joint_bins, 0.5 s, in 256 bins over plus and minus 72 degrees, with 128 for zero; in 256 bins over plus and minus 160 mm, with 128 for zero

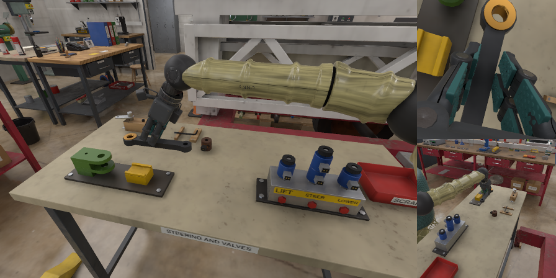R joints 111 -4 91 91 117 59 -12, 515 443 996, -13 49 -86, 97 26 0, 26. Torso joints 455. Camera 130 41 1324, 75 38 -55, 46 -89 0

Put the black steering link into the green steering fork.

133 131 127 145 125 123 142 0 128
